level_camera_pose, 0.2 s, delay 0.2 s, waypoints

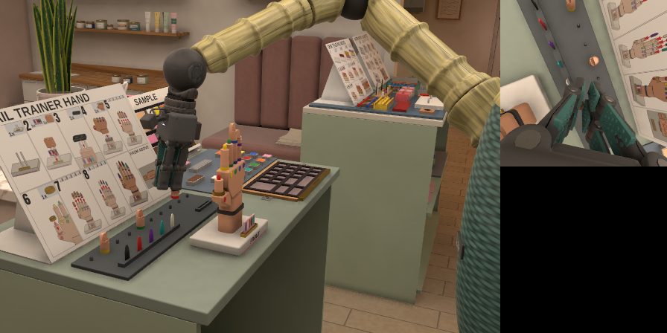R -163 374 1067, -16 98 -9, -48 0 88, 8. Camera 481, 1 30 95, 100 -2 0
R459594517484598491452500588008

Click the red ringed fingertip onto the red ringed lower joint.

R474566499489598486422500562000
